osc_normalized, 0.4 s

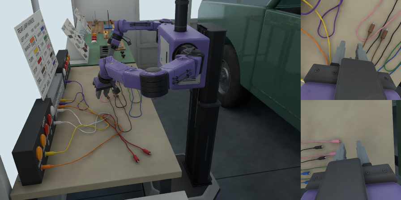R 399 -410 119, 42 0 -91, 0 -100 0, 30. L 459 60 70, 21 -45 -87, -92 -40 -1, 30. Base. Camera 423 1214 626, -16 -87 -46, -98 18 0

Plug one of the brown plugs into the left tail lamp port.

[0.000, 0.000, 0.000, 0.000, 0.000, 0.000, 0.36, -0.127, -0.375, -0.044, -0.003, -0.005, -0.243, 0.36, 0.000, 0.000, 0.000]
